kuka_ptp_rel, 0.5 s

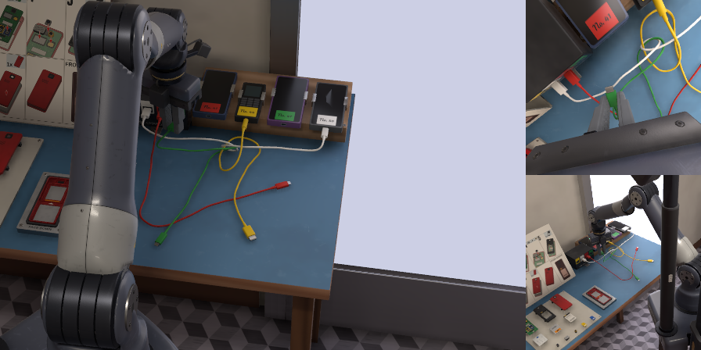R joints -38 48 69 0 62 22, 488 330 85, 1 0 -100, 27 -96 0, 15. Torso joints 517. Base. Camera -308 -680 1193, 52 50 -70, 70 -71 1

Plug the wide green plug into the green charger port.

PTP_REL {A1 -0.58, A2 8.27, A3 -10.36, A4 0.14, A5 1.91, A6 -16.38}
GRIP(0.0)
